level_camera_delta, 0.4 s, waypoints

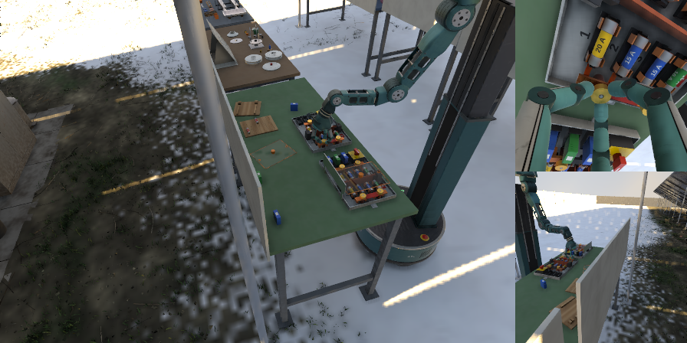R 254 986 1236, 13 99 2, 98 -13 16, 21, tips 0 -19 151, 16 9 152, -16 9 152. Base. Camera 1890, -6 69 72, 100 9 0

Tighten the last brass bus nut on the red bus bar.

R500492500500482500499t500499500i501500500m499500500 B500500500
